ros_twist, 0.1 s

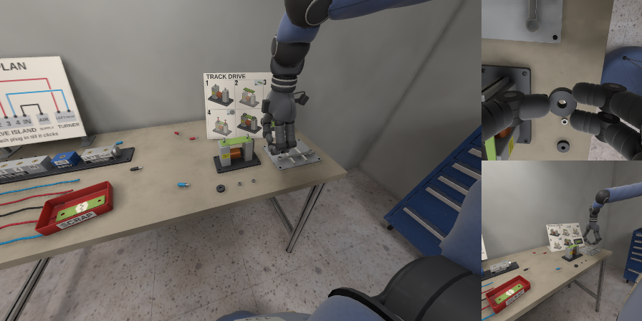R 522 -229 135, 3 1 -100, -100 -6 -3, 19, tips 0 -22 158, 15 19 160, -15 19 160. Base. Head -14 40. Camera 135 -27 433, 74 -18 -64, -24 -97 0

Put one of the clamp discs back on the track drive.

twist: {linear: {x: 0.207, y: 0.119, z: 0.034}, angular: {x: 0.01, y: -0.06, z: -0.01}}
gripper: {position: 0.004}
thumb: {thumb_x: 0.000, thumb_y: 0.000, thumb_z: 0.000}
index: {index_x: 0.000, index_y: 0.000, index_z: 0.000}
middle: {middle_x: 0.000, middle_y: 0.000, middle_z: 0.000}
cmd_vel: {linear: {x: 0.000, y: 0.000}, angular: {z: 0.00}}
head: {pan: 0.00, tilt: 0.00}
